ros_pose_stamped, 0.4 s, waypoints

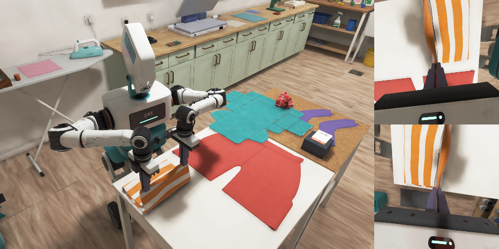R 474 -207 275, 0 0 -100, 99 14 0, 4. L 444 5 274, 0 1 -100, -99 -13 0, 5. Base. Camera 1115 -512 1099, -64 50 -59, 60 80 3
right_pose: {position: {x: 0.4739, y: -0.2068, z: 0.2752}, orientation: {x: 0.655, y: 0.756, z: -0.001, w: 0.001}}
right_gripper: {position: 0.0044}
left_pose: {position: {x: 0.4440, y: 0.0045, z: 0.2745}, orientation: {x: -0.753, y: 0.658, z: 0.002, w: 0.002}}
left_gripper: {position: 0.0046}
base: {forward: 0.0000, left: 0.0000, turn_left: 0.000}

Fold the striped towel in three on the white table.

right_pose: {position: {x: 0.4287, y: -0.2135, z: 0.2644}, orientation: {x: 0.655, y: 0.756, z: -0.004, w: -0.002}}
right_gripper: {position: 0.0032}
left_pose: {position: {x: 0.3991, y: -0.0018, z: 0.2640}, orientation: {x: -0.753, y: 0.658, z: 0.004, w: 0.000}}
left_gripper: {position: 0.0032}
base: {forward: -0.0002, left: 0.0000, turn_left: 0.000}
